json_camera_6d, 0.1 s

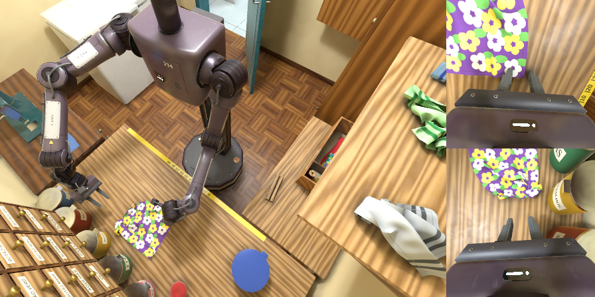R -542 234 937, 35 68 65, -55 71 -45, 32. L -226 311 989, -14 35 93, 52 -77 37, 34. Base. Camera 1879, -4 -41 -91
{"right": {"position": [-0.542, 0.234, 0.937], "rotation": [0.763, 0.197, -0.616, -0.546, 0.706, -0.450], "gripper": 0.032}, "left": {"position": [-0.226, 0.311, 0.989], "rotation": [-0.844, -0.531, 0.075, 0.518, -0.772, 0.369], "gripper": 0.034}, "base": [0.000, 0.000, 0.000]}

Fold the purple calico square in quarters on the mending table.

{"right": {"position": [-0.542, 0.235, 0.937], "rotation": [0.763, 0.197, -0.616, -0.546, 0.706, -0.450], "gripper": 0.032}, "left": {"position": [-0.226, 0.312, 0.993], "rotation": [-0.844, -0.531, 0.075, 0.518, -0.772, 0.368], "gripper": 0.034}, "base": [0.000, 0.000, 0.000]}
